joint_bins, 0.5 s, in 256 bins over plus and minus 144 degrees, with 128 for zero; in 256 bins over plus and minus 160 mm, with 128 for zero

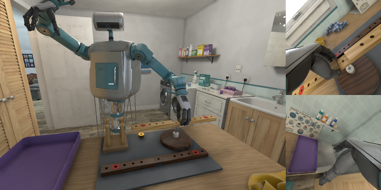R joints 123 20 -79 88 -96 99 -113, 469 -57 570, 0 0 -100, 100 0 0, 96, tips 15 -12 123, 21 106 124, 4 106 125. L joints -39 36 43 115 41 -60 23, 265 564 128, 4 -5 -100, -83 -56 0, 30, tips 15 -23 124, 25 -68 126, 6 -68 125. Torso joints 459. Base. Camera 914 590 431, -91 -34 -25, -35 94 0

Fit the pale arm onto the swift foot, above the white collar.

128 128 128 128 128 128 128 255 128 128 128 128 128 128 128 128 128 128 127 128 127 128 129 127 40 128 128 128 128 128 128 128 128 128 128 128 128 128
